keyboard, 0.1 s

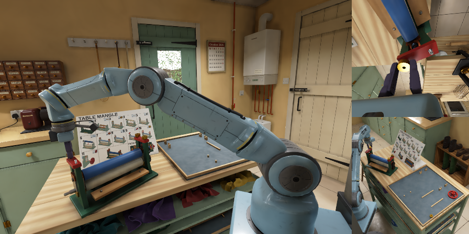R -385 230 536, 1 100 0, 52 -1 -85, 24. Base. Camera 1291, -1 21 98, 100 6 0

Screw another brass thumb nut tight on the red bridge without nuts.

> f2 x24
